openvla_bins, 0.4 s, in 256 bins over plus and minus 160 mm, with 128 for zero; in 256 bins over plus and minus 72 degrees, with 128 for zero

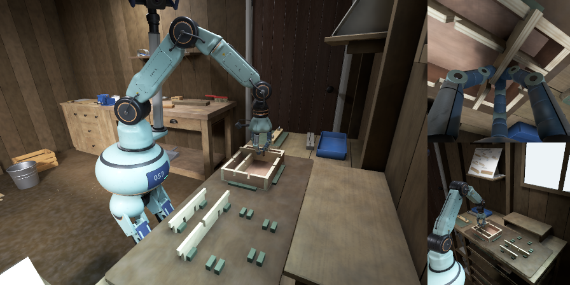R 196 35 921, 5 94 34, 51 -32 80, 2, tips 0 -14 146, 6 5 144, -4 5 145. Base. Camera 451, -5 -93 -36

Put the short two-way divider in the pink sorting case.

128 135 131 128 128 128 57 128 128 128 128 128 128 128 128 128 128 128 128
